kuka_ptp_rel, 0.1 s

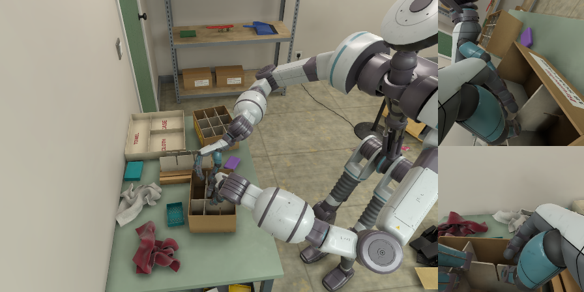R joints 28 60 -28 122 14 -54 102, 666 -303 120, 42 44 -79, 80 -59 10, 13, tips 21 41 153, 30 74 154, 6 75 155. L joints 74 16 -64 86 82 -62 -76, 696 -190 118, 36 -27 -89, 52 85 -4, 13, tips 22 -41 153, 30 -75 155, 5 -75 155. Torso joints 508. Base. Camera 1051 493 1084, -36 -65 -67, -87 50 -1

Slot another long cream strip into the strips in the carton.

R: PTP_REL {A1 0.70, A2 0.91, A3 0.57, A4 0.92, A5 1.80, A6 -0.51, A7 -0.59}
R: GRIP(13.7)
L: PTP_REL {A1 1.20, A2 -0.03, A3 0.26, A4 0.47, A5 0.37, A6 -1.19, A7 1.96}
L: GRIP(13.6)
